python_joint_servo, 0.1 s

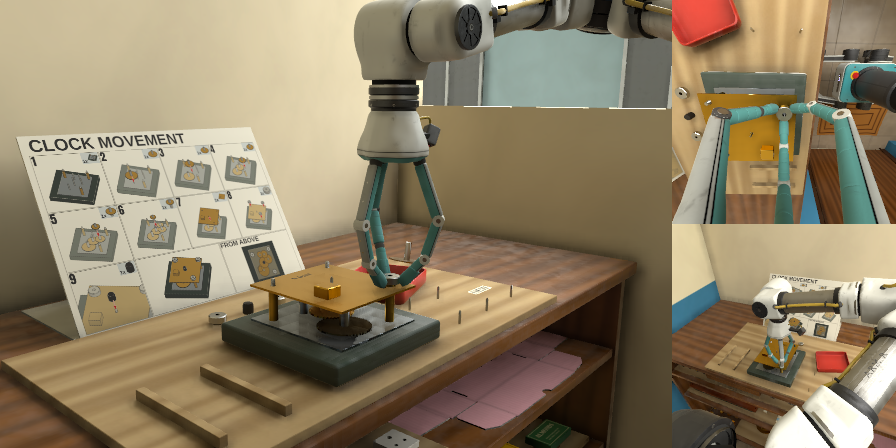R joints 120 32 -106 124 104 -77 -63, 489 -40 103, 0 0 -100, -87 49 0, 20, tips 0 -16 199, 14 9 200, -14 8 200. Torso joints 256. Base. Camera 31 577 320, 65 -73 -20, -75 -67 0
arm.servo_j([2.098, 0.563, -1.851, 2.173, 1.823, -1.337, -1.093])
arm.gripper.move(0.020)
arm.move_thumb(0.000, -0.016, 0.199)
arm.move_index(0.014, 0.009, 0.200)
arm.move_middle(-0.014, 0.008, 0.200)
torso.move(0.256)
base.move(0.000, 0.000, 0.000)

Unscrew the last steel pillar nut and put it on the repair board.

arm.servo_j([2.046, 0.573, -1.804, 2.170, 1.800, -1.379, -1.731])
arm.gripper.move(0.005)
arm.move_thumb(0.000, -0.010, 0.197)
arm.move_index(0.005, 0.001, 0.196)
arm.move_middle(-0.005, 0.005, 0.196)
torso.move(0.258)
